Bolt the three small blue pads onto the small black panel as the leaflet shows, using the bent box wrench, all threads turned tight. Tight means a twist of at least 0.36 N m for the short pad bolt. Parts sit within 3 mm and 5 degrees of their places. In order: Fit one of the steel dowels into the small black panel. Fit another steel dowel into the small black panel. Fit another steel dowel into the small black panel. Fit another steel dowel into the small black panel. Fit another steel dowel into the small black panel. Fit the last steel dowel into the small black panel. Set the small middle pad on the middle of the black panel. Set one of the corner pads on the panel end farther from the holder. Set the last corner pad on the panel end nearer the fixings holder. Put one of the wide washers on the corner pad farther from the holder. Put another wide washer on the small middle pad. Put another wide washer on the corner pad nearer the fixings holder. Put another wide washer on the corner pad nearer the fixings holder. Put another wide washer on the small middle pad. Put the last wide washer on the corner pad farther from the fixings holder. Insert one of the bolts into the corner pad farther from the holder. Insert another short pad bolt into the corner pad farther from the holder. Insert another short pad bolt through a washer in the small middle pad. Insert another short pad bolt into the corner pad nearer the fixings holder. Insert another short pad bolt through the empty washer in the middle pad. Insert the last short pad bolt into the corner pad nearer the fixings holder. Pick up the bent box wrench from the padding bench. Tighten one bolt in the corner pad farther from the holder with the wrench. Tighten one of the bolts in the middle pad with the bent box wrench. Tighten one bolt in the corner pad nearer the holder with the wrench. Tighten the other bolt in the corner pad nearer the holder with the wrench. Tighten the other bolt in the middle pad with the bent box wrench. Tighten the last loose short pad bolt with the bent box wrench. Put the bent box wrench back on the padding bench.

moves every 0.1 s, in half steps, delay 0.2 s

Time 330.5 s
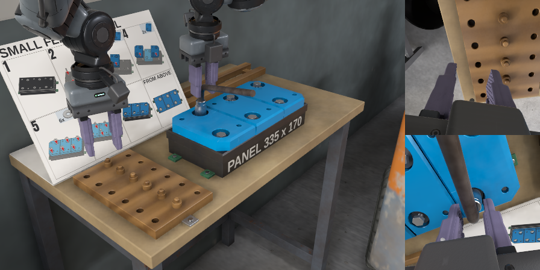C529 R499598476497600505416500446028e584525503 L454603423500600500589500546040e466499354

R470490550490498493472
R474488557492498494500
R488486552
R530490541
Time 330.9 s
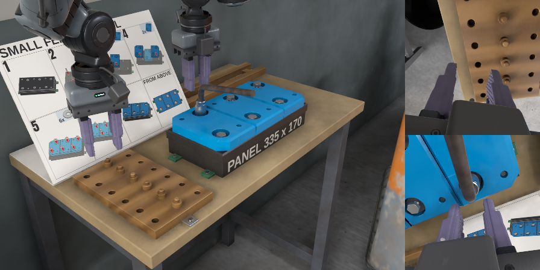C529 R494596485500600500417500444028e583525498 L454603423500600500589500546040e466499354

R567494525
R586498480
R576500435
R533500401
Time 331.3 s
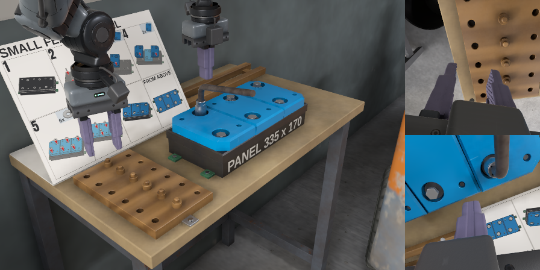C529 R506595488500600500417500444000e595524500 L454603424500600500589500546040e466499354

R494500394
R483500431
R494500479
hold
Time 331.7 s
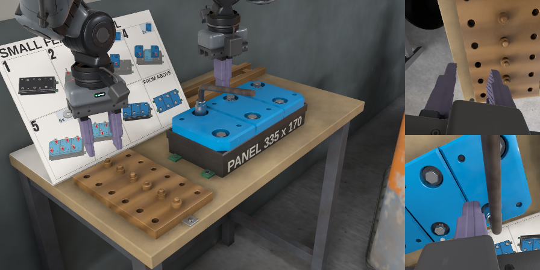C529 R509595469500600500417500444000e592524503 L453603423500600500589500546040e465499354

hold
hold
hold
R490500490
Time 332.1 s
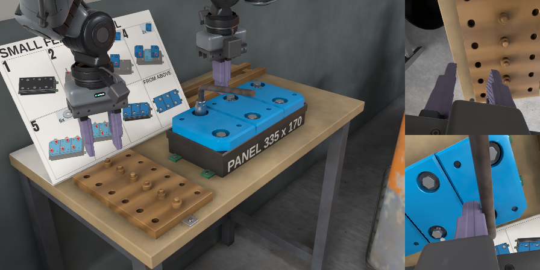C529 R509595469500600500417500444000e592524502 L454603423500600500589500546040e466499354

R477500481
R450498476500498500500
R424498480
R400498514500496500500
